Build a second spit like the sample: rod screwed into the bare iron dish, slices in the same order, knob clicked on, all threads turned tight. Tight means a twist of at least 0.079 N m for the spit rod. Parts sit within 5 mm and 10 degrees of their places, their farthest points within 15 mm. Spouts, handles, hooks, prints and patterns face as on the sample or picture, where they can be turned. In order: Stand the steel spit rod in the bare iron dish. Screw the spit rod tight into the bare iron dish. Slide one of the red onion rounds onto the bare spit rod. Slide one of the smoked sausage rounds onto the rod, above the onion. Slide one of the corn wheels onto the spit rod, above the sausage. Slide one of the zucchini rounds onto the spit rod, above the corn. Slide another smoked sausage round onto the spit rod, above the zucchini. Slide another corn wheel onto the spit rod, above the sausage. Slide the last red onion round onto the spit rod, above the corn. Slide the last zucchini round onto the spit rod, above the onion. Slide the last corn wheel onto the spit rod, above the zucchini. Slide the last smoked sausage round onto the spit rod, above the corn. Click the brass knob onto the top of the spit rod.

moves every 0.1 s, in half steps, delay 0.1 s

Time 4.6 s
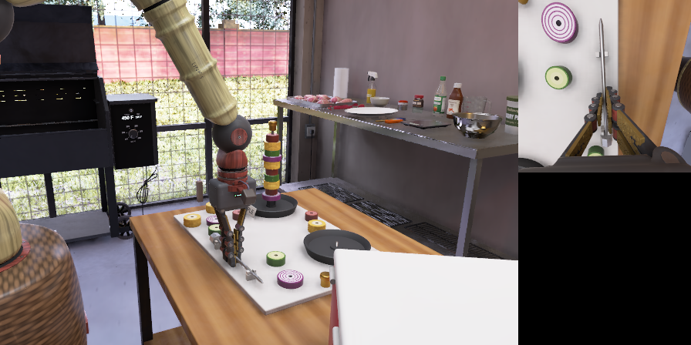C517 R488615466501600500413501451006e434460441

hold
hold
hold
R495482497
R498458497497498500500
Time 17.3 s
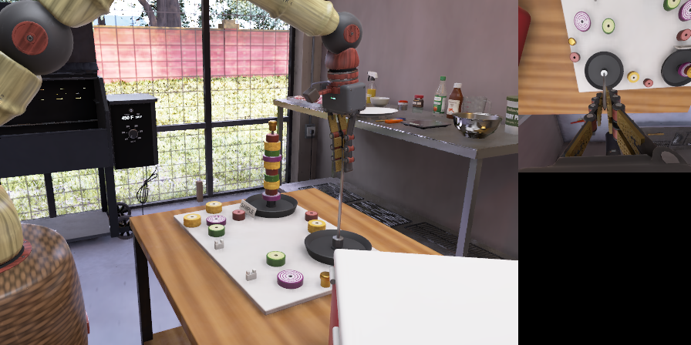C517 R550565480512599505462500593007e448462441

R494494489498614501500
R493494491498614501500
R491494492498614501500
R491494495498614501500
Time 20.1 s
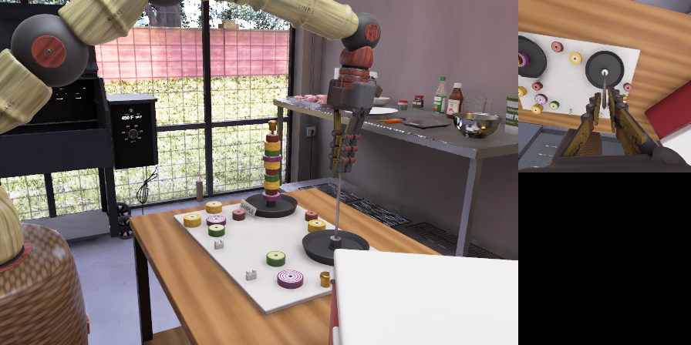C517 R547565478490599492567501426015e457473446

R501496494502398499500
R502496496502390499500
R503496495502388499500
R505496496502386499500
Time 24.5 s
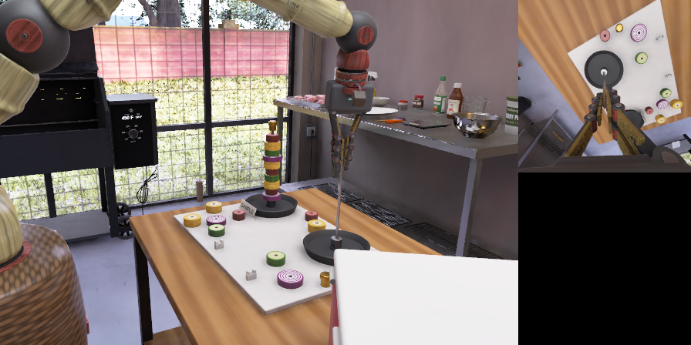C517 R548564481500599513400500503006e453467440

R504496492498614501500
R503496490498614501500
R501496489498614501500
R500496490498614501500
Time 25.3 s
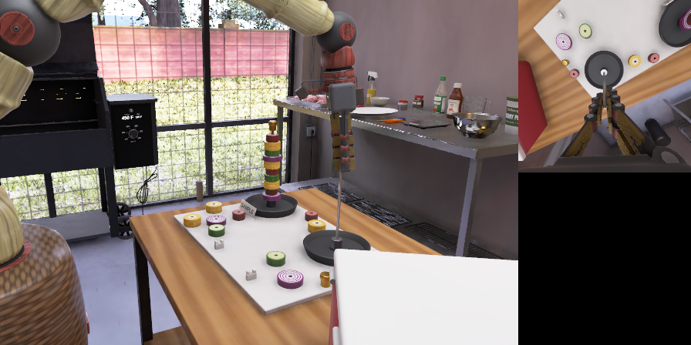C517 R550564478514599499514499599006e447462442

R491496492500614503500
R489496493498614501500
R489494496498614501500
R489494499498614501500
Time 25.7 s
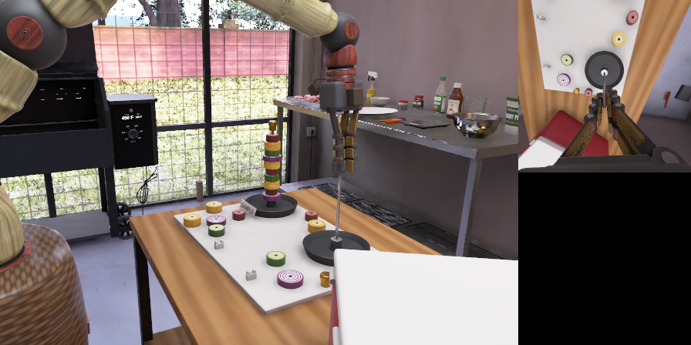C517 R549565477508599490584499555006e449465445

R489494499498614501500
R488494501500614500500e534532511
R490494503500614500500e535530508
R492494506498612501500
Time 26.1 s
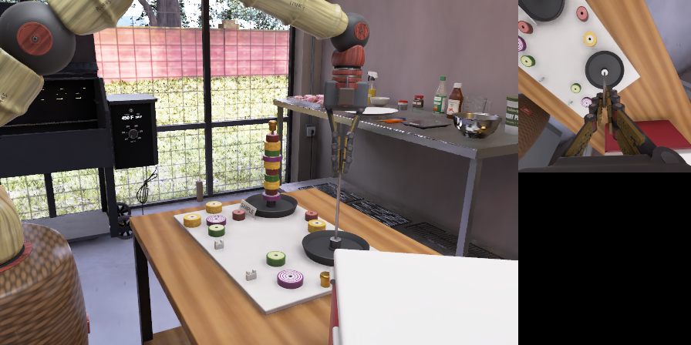C517 R547565477497599488596500474006e453470446

R494494505498606501500
R495494504500576500500
R498494501500542500500
R498494501500518500500
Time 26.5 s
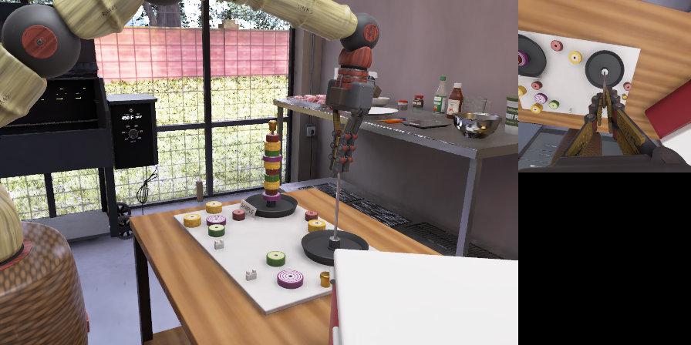C517 R546565478489599492561500420006e457473446

hold
hold
R500494500500498500509
hold
hold
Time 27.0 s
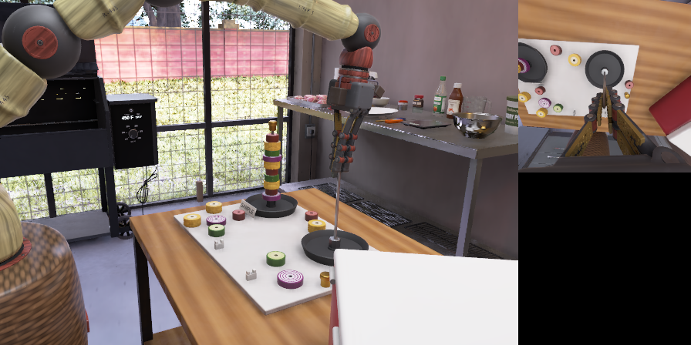C517 R546565478489599493557500418006e457473446

hold
hold
hold
hold
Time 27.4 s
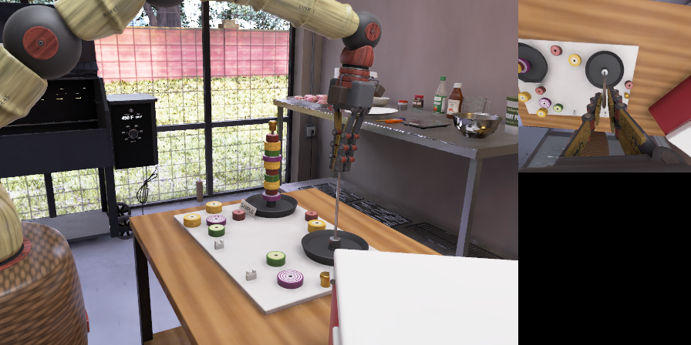C517 R546564478489599493557500418015e457473446

hold
R496496498502496499500
R495496497502474499500
R495496494500446500500
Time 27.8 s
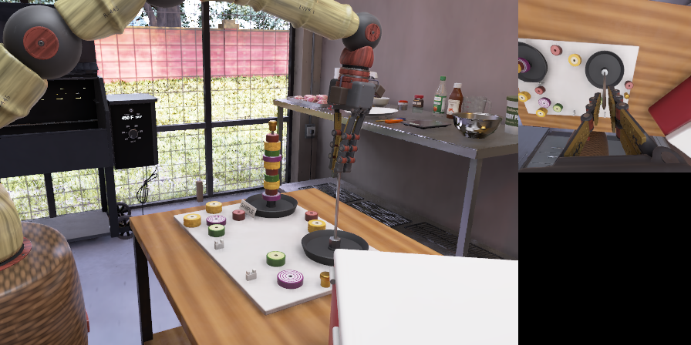C517 R546564478489599493558501418015e457473446

R497498492500418500500
R501498494502398499500
R503496495502390499500
R503496495502386499500
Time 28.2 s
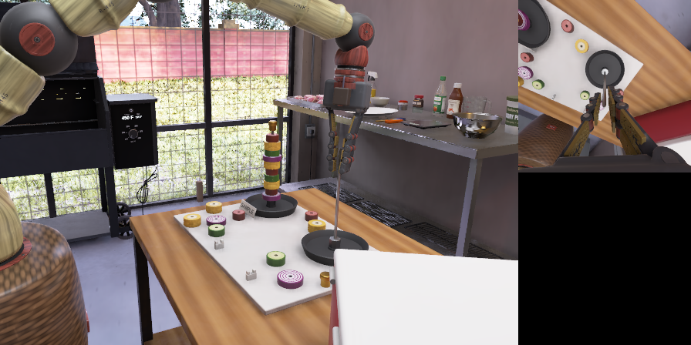C517 R546564477495599489592501462015e455471446

R505496496502386499500
R504496499502386499500
R506496501502386499500
R504496502500386500500
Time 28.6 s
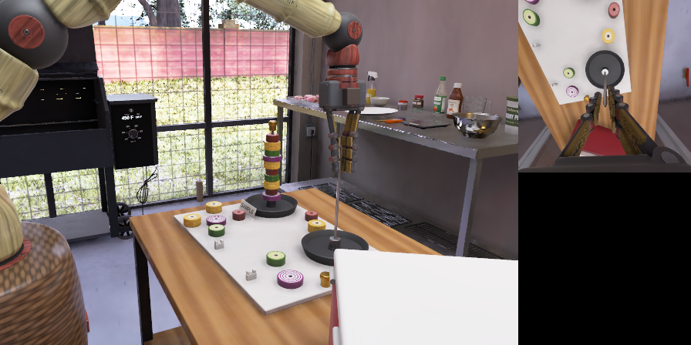C517 R548564477505599489590500543015e450466445

R503498500500388500500
R502496503502388499500
R502496503502386499500
R500496503502386499500
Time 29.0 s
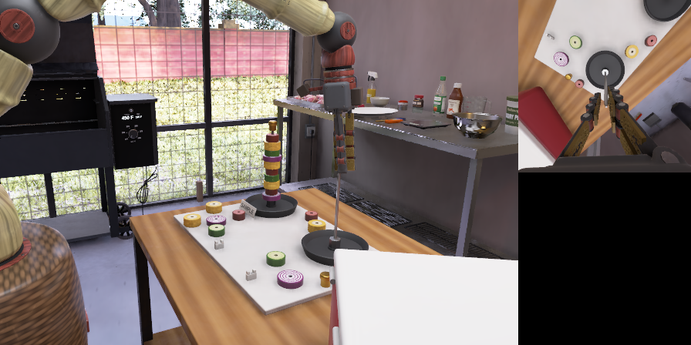C517 R549564478512599497528500596015e447463443

R497498505500386500500
R497498505500386500500
R497496505502386499500
R495496504503386500500
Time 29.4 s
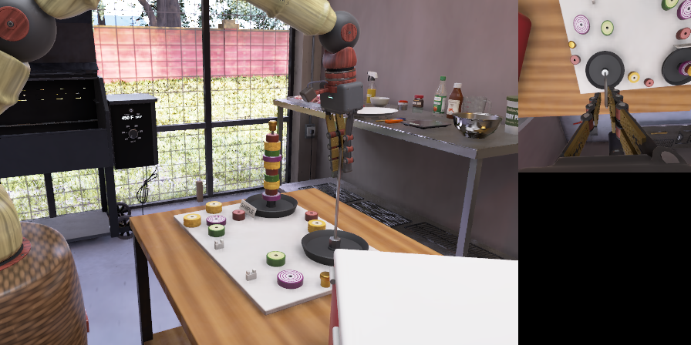C517 R549564479511599507447500585015e447462440

R492496503501386502500
R492496503502386499500
R491496502502386499500
R490496500502386499500
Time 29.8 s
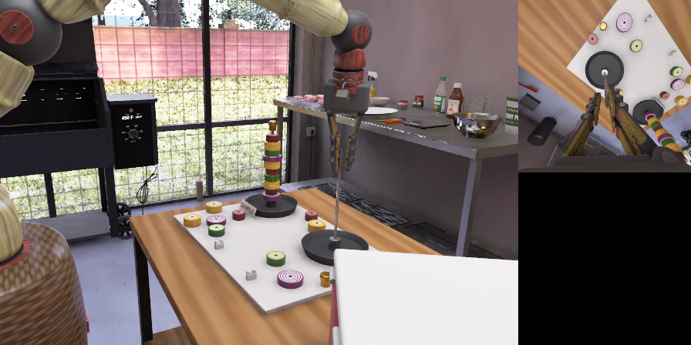C517 R548564480502599513401500517015e451465439

R490496500502386499500
R490498497502386499500
R492496496500386500500
R491496495500386500500
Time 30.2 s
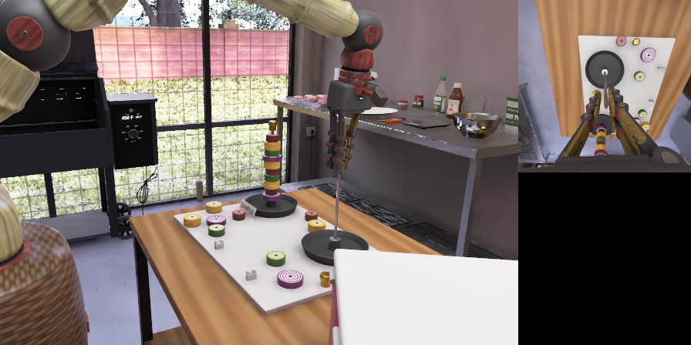C517 R547564480492599511422500437015e455470441

R492498496502386499500
R492498493502392499492
R493496495502424499500
R496496498500460500500
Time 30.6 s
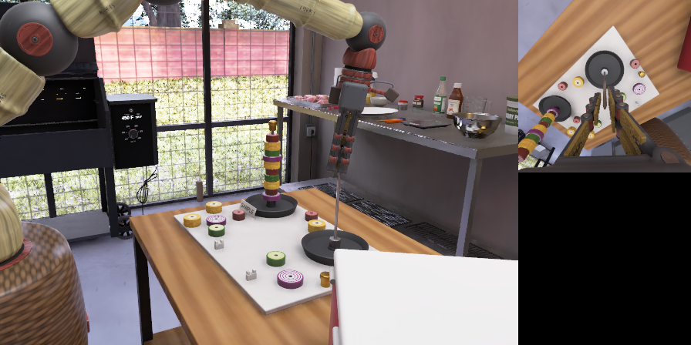C517 R546564479487599501494500400015e457473444

R498496497500484500500
hold
hold
hold
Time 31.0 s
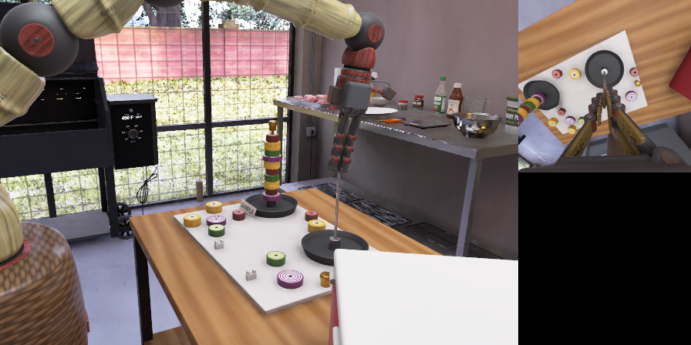C517 R546564479487599499513500401007e457473444

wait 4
R496492498
hold
hold
R497492500500526500500
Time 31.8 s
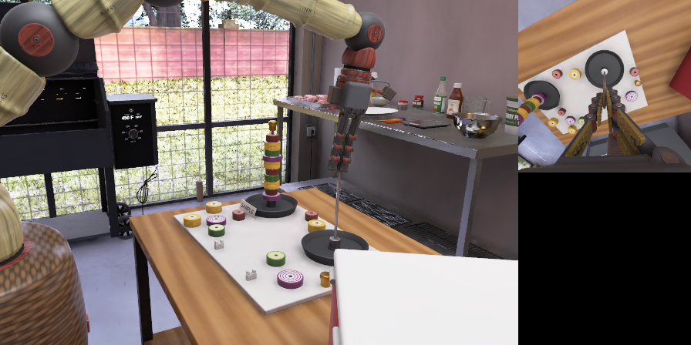C517 R546564479487599499512500401007e457473444

R497492502500554500500
R500492503499582498500
R501492504499602498500
R504492505500612500500
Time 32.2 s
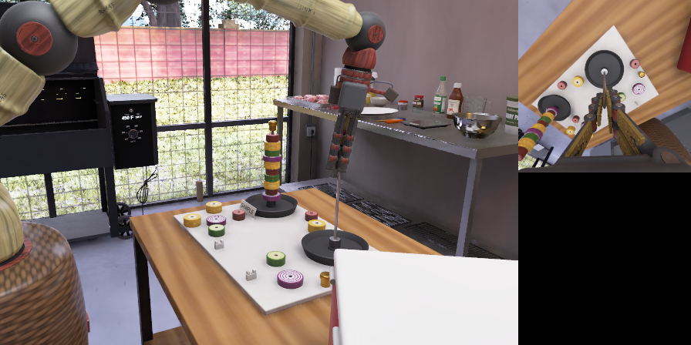C517 R546564479487599503476500403007e457472443

R505492503500614500500
R506492501498614501500
R504492499498614501500
R506492498499614498500
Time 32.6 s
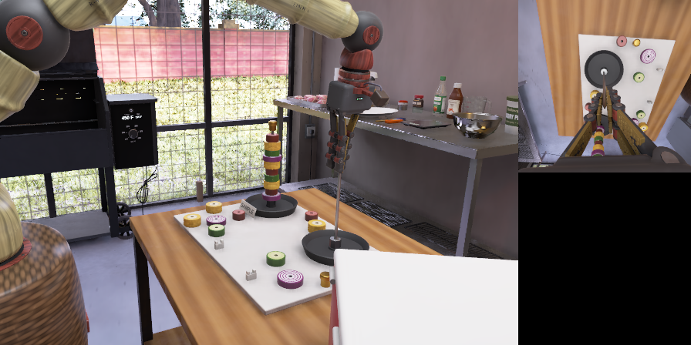C517 R547564480493599512412500452007e454469440

R505492496499614498500
R503492495498614501500
R502492493498614501500
R501492492497614500500
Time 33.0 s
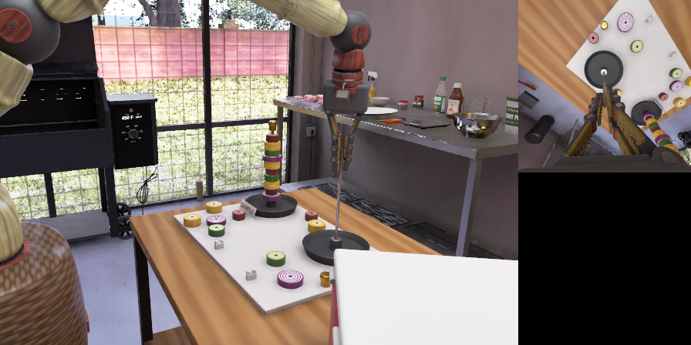C517 R548564480504599513406500534007e450464439

R500492490497612500500
R498492491500612500500
R497492490500614500500
R495492491498614501500
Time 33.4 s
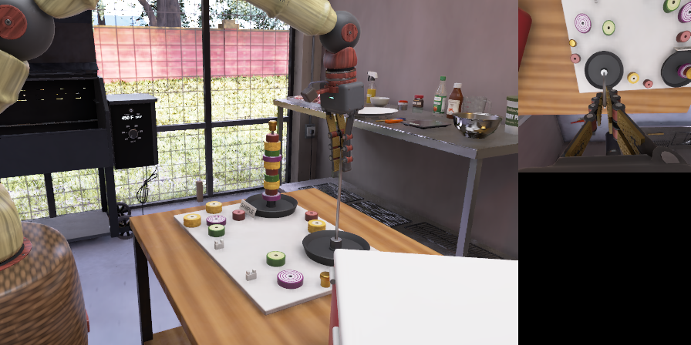C517 R549564479512599505462500593007e446462440

R494492492498614501500
R492492493498614501500
R491492495498614501500
R491492495500614500500
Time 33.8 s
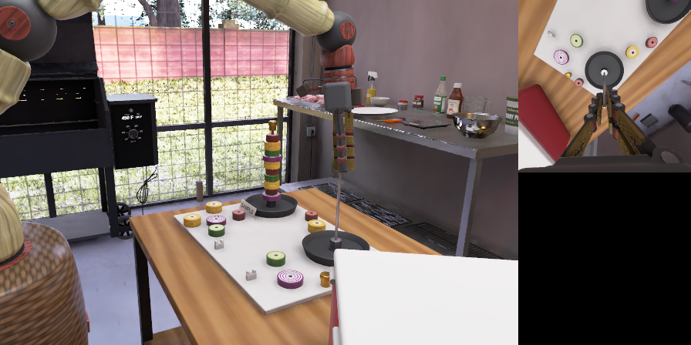C517 R549564477511599494544500590007e447464443

R490492497500614500500
R490492500500614500500
R490492500498614501500
R491492502500614500500
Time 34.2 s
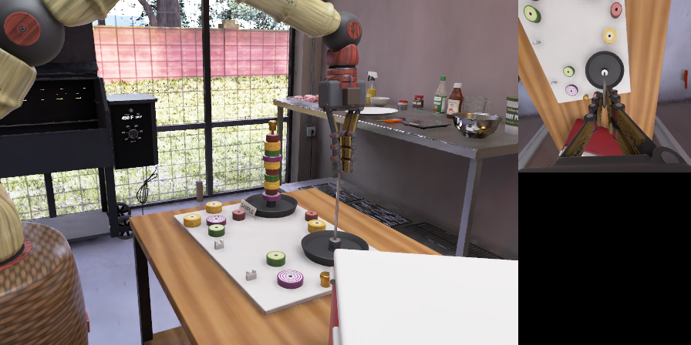C517 R547564477503599488596500526007e450467446

R491492505500614500500
R491492505500614500500
R492492503500608500500
R494492502500576500500
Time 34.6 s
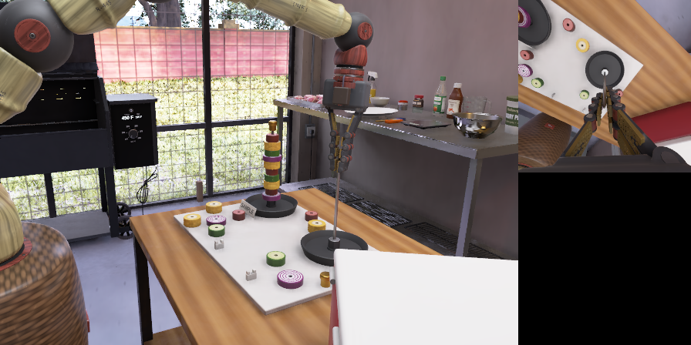C517 R546564478493599490584500445007e455472446

R496492501500542500500
hold
R497494500500504500500
hold
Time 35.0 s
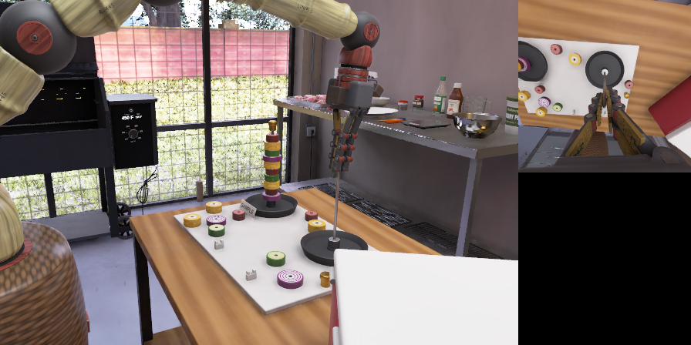C517 R546564478489599493557501418007e456473445

hold
R497494500500500500508
hold
hold
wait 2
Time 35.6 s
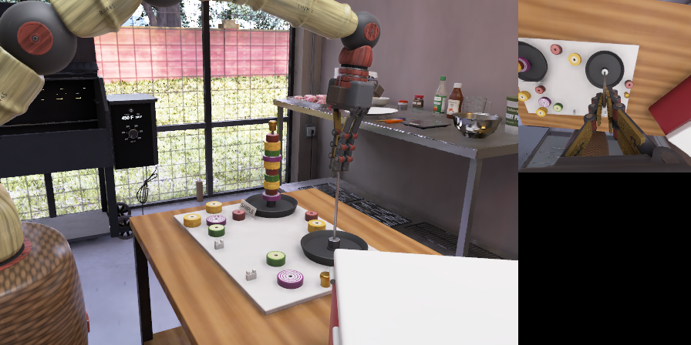C517 R546564478489599493557501418009e456473446

hold
hold
hold
R498496497500486500500
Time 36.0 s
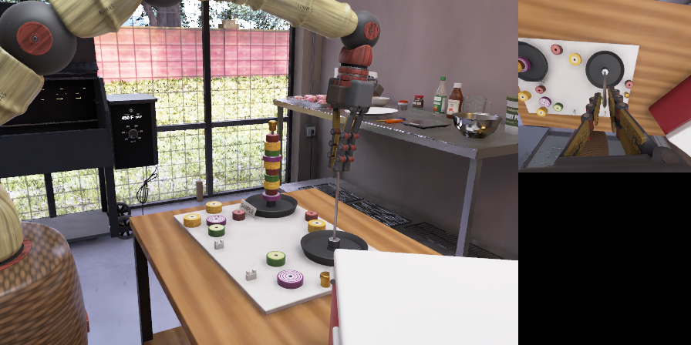C517 R546564478489599493557501418015e457473446

R495496494500462500500
R495496494502434499500
R498496494502408499500
R501496494502394499500
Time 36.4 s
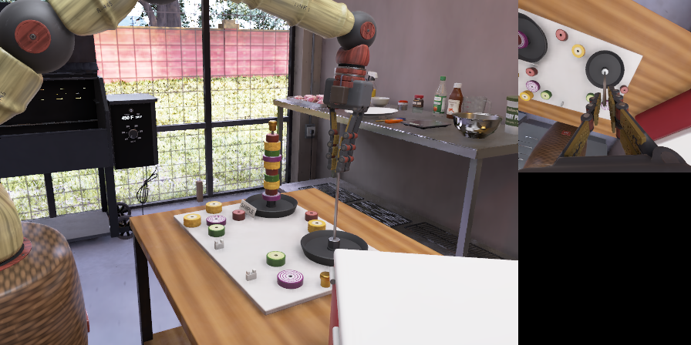C517 R546564477492599490582501443015e455472446

R503498495500390500500
R503498495500388500500
R505496496502388499500
R504496499502388499500
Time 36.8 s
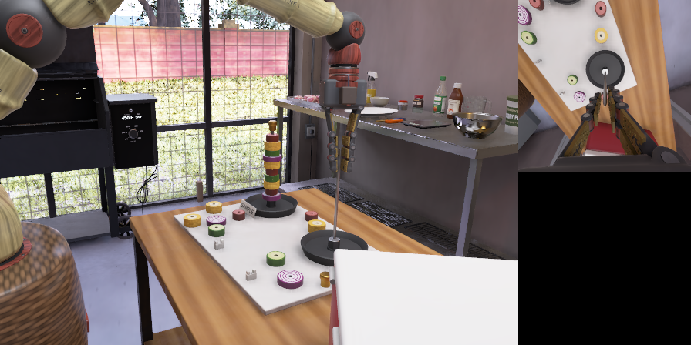C517 R547564477502599487598501522015e451468446

R503496500502388499500
R502496503502388499500
R504496502502388499500
R502498503500388500500
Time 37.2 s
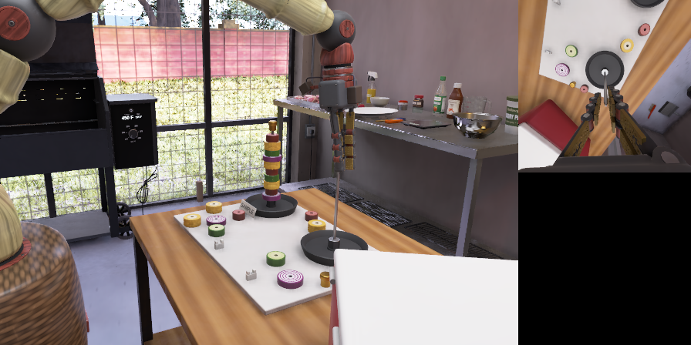C517 R548563477511599494550499587015e447464444

R502498503500388500500
R499496506500388500500
R497496505502388499500
R497496505503388500500
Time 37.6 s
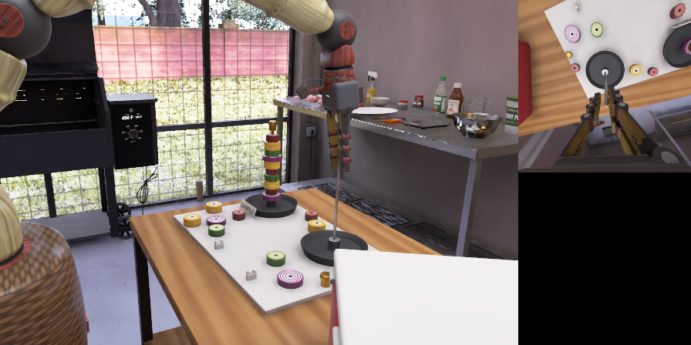C517 R549564479512599504470500595015e446462441

R495496504503388500500
R495496504502388499500
R492498503502386499500
R491496502500386500500
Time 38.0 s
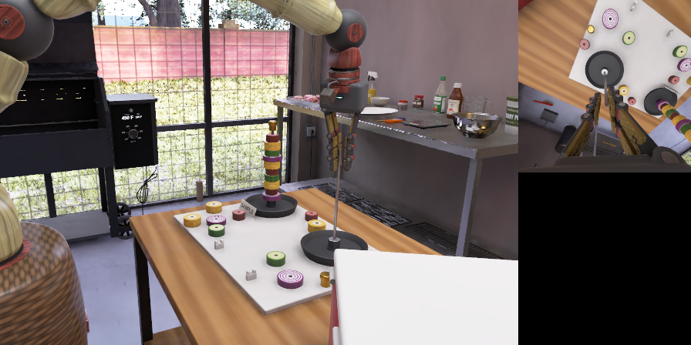C517 R548564480505599512409500542015e448464439

R491496502500388500500
R493496501502408499492
R494496499502444499500
R493496498500474500500
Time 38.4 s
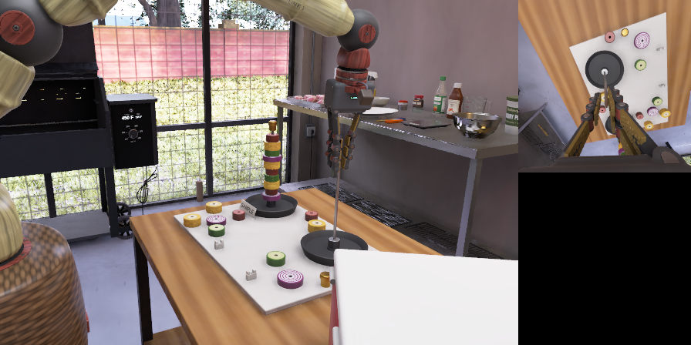C517 R547564480496599513404500471015e452467440

R494496499500490500500
hold
hold
Re509500505
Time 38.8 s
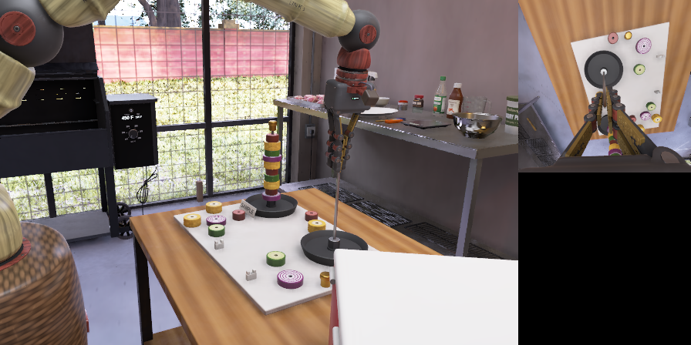C517 R546564480495599512407499464007e453468440

hold
hold
hold
R503496500499526498500
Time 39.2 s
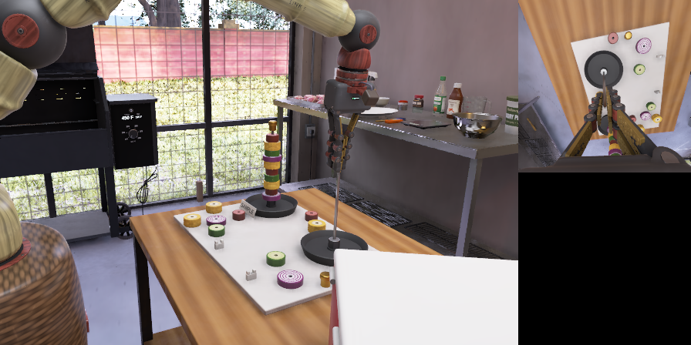C517 R546564480495599512407499464007e453467440

R506496501499556498500
R504496499499582498500
R503496498500602500500
R503496495500610500500
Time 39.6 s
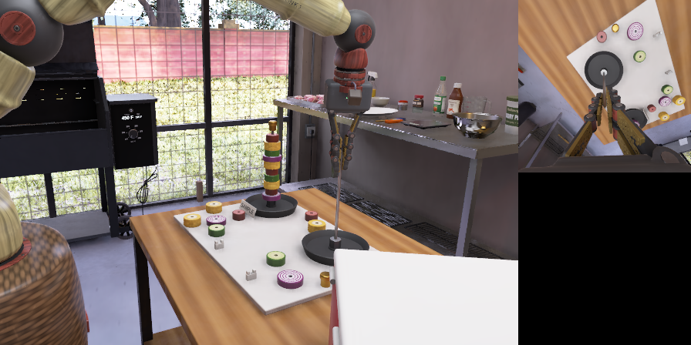C517 R548564480501599513400500509007e451466439

R502496493500612500500
R504496492499612498500
R503496490497612500500
R500496490498612501500
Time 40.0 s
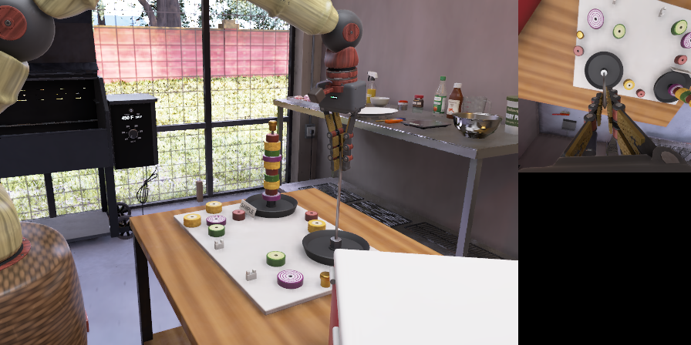C517 R549564479511599508439500579007e447462440

R498496491500614500500
R497496490500614500500
R494498489498612501500
R493498491498612501500
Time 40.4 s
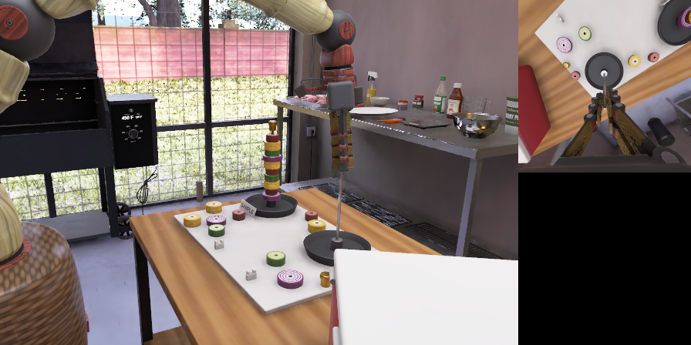C517 R549564478513599498518499598007e446462442

R492498493498612501500
R491496492498614501500
R489496493497614500500
R489496496499612498500
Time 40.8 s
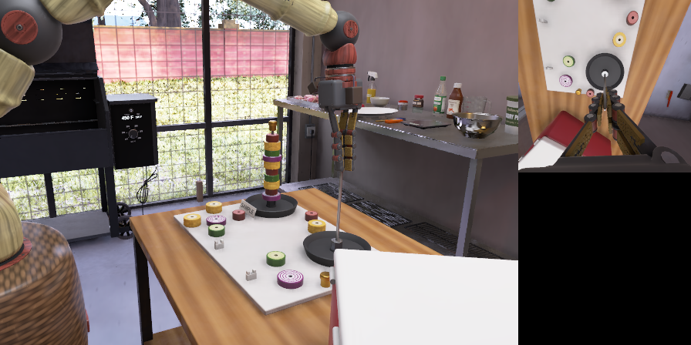C517 R548564477506599489585500553006e449465445

R492496499500612500500
R490498500500612500500
R490498503500612500500
R490498503500612500500
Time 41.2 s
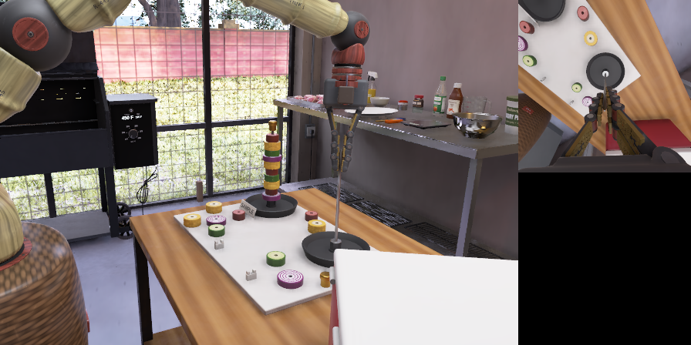C517 R546564477496599487596500473006e453470446

R492496506499606498500
R495496504499576498500
R495498504500542497500
hold
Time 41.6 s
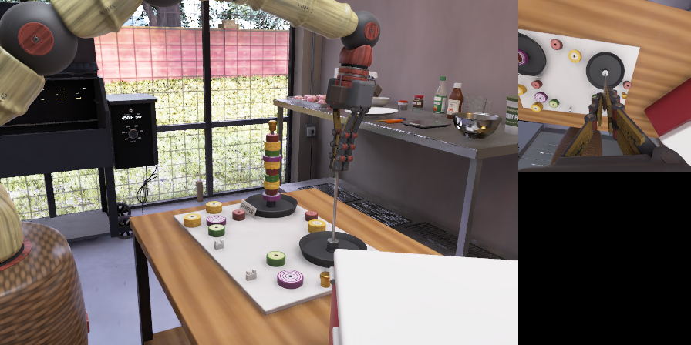C517 R546564477489599492560500420006e456473446

R495498504502504499500
R495498504
hold
R494498502499498498509
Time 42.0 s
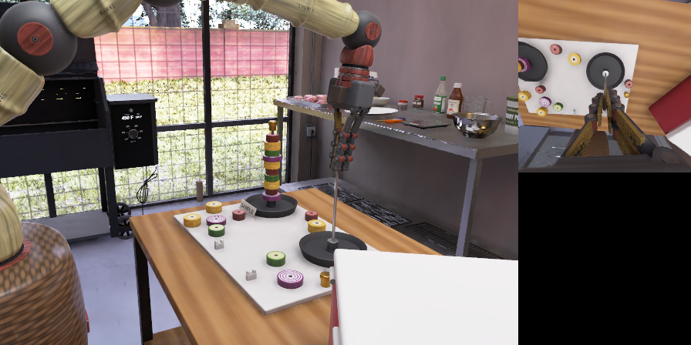C517 R546564477489599493557501418006e457473445

hold
hold
hold
hold
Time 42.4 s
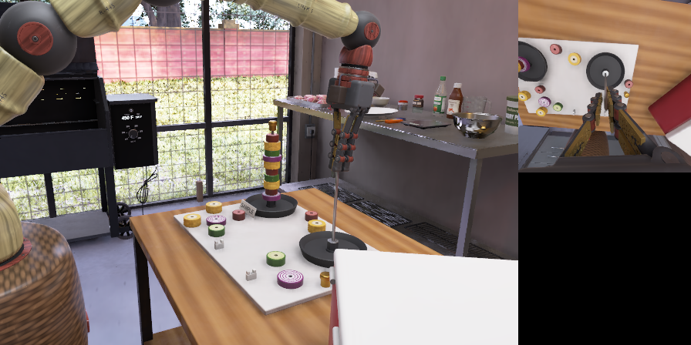C517 R545564478489599493557500418014e456473445

hold
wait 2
R498496497500496500500
R495496491500474500500
R493496488502448499500
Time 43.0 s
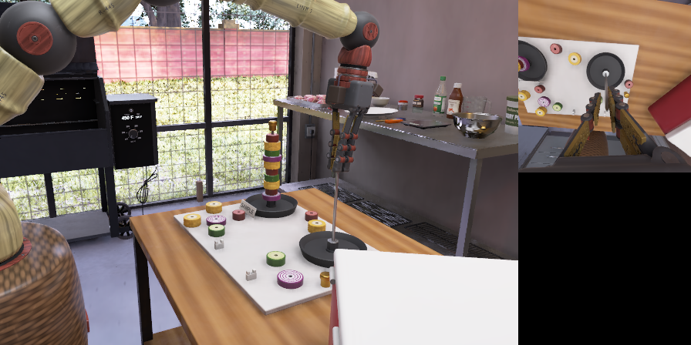C517 R545564478489599492558500419015e456473446

R496496488502420499500
R500494490502400499500
R501498494500390500500
R505496496500388500500
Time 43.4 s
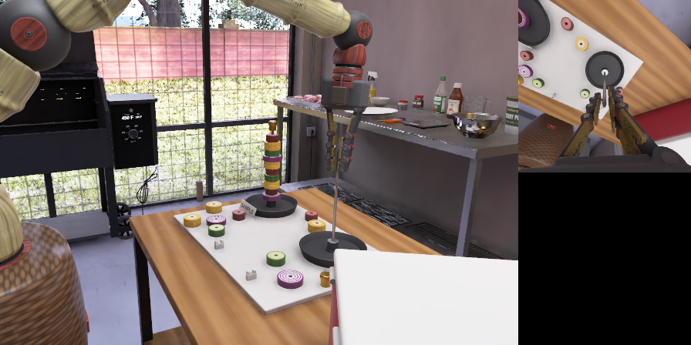C517 R545564475495599489592500461015e453470445

R504498499500388500500
R506496498502388499500
R503496498502388499500
R504496499502388499500
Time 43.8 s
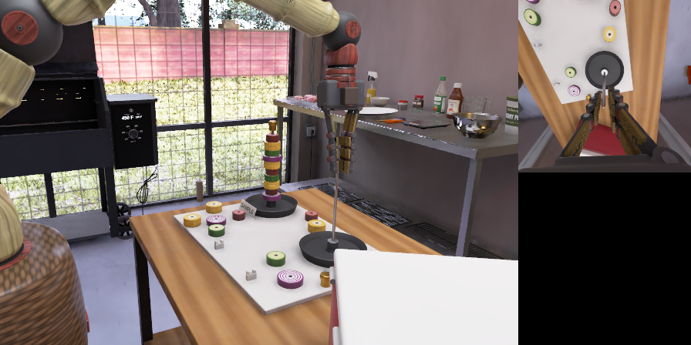C517 R547564475505599488591500542015e449466445

R504496502502388499500
R502496503500388500500
R501496504500388500500
R499498506501388502500
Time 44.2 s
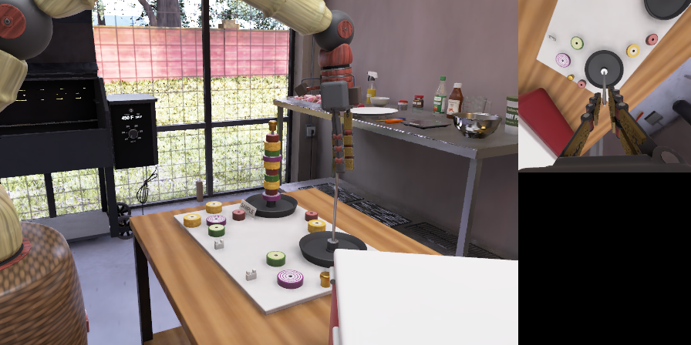C517 R548564476513599496531500595015e445462442

R499498506503388500500
R498496504502388499500
R495496504502388499500
R494496505502388499500
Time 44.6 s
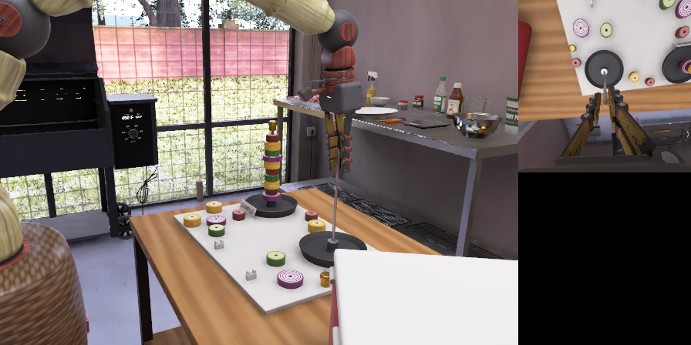C517 R548564477511599507451500587015e446462439

R494496505500388500500
R494496505500388500500
R491498502502388499500
R490498500502394499492
